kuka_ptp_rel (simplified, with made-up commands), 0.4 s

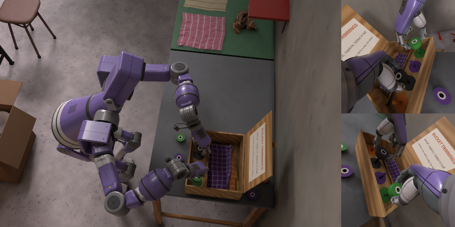R joints 124 69 -73 109 86 -68 -2, 552 -261 920, 11 -13 -99, 76 64 0, 41, tips 16 18 124, 24 74 125, 7 75 125, -11 43 56. L joints 126 12 -75 92 66 -76 40, 552 -118 920, 0 0 -100, -77 64 0, 41, tips 14 -19 125, 24 -74 126, 6 -74 126, -10 -43 56. Torso joints 267. Base. Camera 524 -868 2583, -7 49 -87, 99 14 -1

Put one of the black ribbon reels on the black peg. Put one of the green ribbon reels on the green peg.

R: PTP_REL {A1 -0.41, A2 0.10, A3 -0.09, A4 0.15, A5 -0.28, A6 0.41, A7 0.04}
R: GRIP(26.0)
L: PTP_REL {A1 -0.56, A2 0.10, A3 -0.08, A4 -0.11, A5 0.04, A6 0.68, A7 -1.18}
L: GRIP(25.7)
